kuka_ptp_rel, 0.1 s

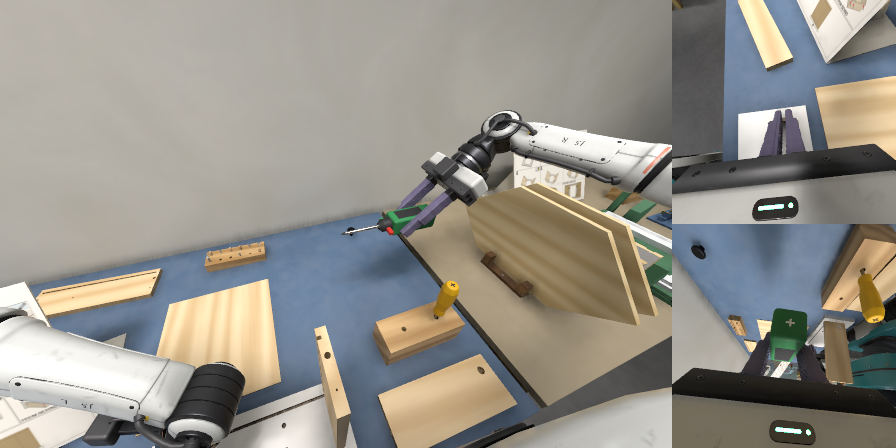R joints 100 68 -100 82 -42 80 -81, 479 -286 244, 0 71 -70, -100 0 0, 42. L joints 90 21 -126 128 -101 95 21, 255 237 42, -1 58 -82, 100 1 0, 7. Torso joints 387. Base. Camera 150 -27 567, 74 -23 -64, -30 -95 0

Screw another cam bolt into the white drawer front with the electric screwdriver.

R: PTP_REL {A1 0.04, A2 0.02, A3 0.01, A4 0.08, A5 -0.02, A6 -0.02, A7 0.06}
R: GRIP(31.7)
L: PTP_REL {A1 -0.02, A2 0.15, A3 -0.15, A4 0.00, A5 -0.19, A6 -0.09, A7 -0.09}
L: GRIP(0.0)
